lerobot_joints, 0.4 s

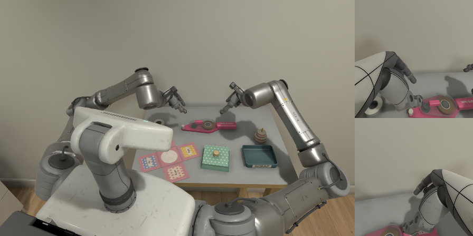R joints 55 52 -25 98 -115 71 -115, 686 -130 107, 7 61 -79, 99 -15 -2, 48, tips 11 7 134, 16 94 136, 7 47 80, -11 44 71. L joints 66 45 -36 122 -136 96 -72, 601 39 126, 30 -54 -78, -89 -45 -4, 19, tips 14 -25 134, 16 -73 135, 7 -47 80, -10 -44 72. Torso joints 515. Camera -146 -220 732, 71 28 -65, 33 -94 -5
{"right_j1.pos": 54.7, "right_j2.pos": 51.6, "right_j3.pos": -25.5, "right_j4.pos": 97.9, "right_j5.pos": -115.5, "right_j6.pos": 70.8, "right_j7.pos": -115.3, "right_grip.pos": 46, "right_thumb_x.pos": 11.4, "right_thumb_y.pos": 6.7, "right_thumb_z.pos": 134.2, "right_index_x.pos": 16.3, "right_index_y.pos": 94.4, "right_index_z.pos": 135.6, "right_middle_x.pos": 6.5, "right_middle_y.pos": 47.1, "right_middle_z.pos": 80.1, "right_ring_x.pos": -10.7, "right_ring_y.pos": 43.6, "right_ring_z.pos": 71.4, "left_j1.pos": 66.3, "left_j2.pos": 44.7, "left_j3.pos": -35.5, "left_j4.pos": 121.5, "left_j5.pos": -136.4, "left_j6.pos": 96.1, "left_j7.pos": -72.0, "left_grip.pos": 18, "left_thumb_x.pos": 14.4, "left_thumb_y.pos": -25.2, "left_thumb_z.pos": 133.9, "left_index_x.pos": 16.5, "left_index_y.pos": -72.6, "left_index_z.pos": 135.0, "left_middle_x.pos": 6.7, "left_middle_y.pos": -47.2, "left_middle_z.pos": 80.3, "left_ring_x.pos": -10.4, "left_ring_y.pos": -43.6, "left_ring_z.pos": 71.6, "t1.pos": 514.9}

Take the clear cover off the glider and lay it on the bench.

{"right_j1.pos": 55.0, "right_j2.pos": 49.2, "right_j3.pos": -29.8, "right_j4.pos": 94.5, "right_j5.pos": -116.1, "right_j6.pos": 69.0, "right_j7.pos": -122.5, "right_grip.pos": 46, "right_thumb_x.pos": 11.2, "right_thumb_y.pos": 6.8, "right_thumb_z.pos": 134.3, "right_index_x.pos": 16.2, "right_index_y.pos": 94.6, "right_index_z.pos": 135.6, "right_middle_x.pos": 6.5, "right_middle_y.pos": 46.3, "right_middle_z.pos": 80.2, "right_ring_x.pos": -10.9, "right_ring_y.pos": 43.6, "right_ring_z.pos": 72.0, "left_j1.pos": 66.5, "left_j2.pos": 38.4, "left_j3.pos": -42.1, "left_j4.pos": 112.6, "left_j5.pos": -137.7, "left_j6.pos": 87.1, "left_j7.pos": -80.1, "left_grip.pos": 17, "left_thumb_x.pos": 15.1, "left_thumb_y.pos": -26.7, "left_thumb_z.pos": 133.9, "left_index_x.pos": 16.6, "left_index_y.pos": -74.6, "left_index_z.pos": 135.3, "left_middle_x.pos": 6.4, "left_middle_y.pos": -47.2, "left_middle_z.pos": 80.5, "left_ring_x.pos": -10.2, "left_ring_y.pos": -43.6, "left_ring_z.pos": 71.8, "t1.pos": 515.0}
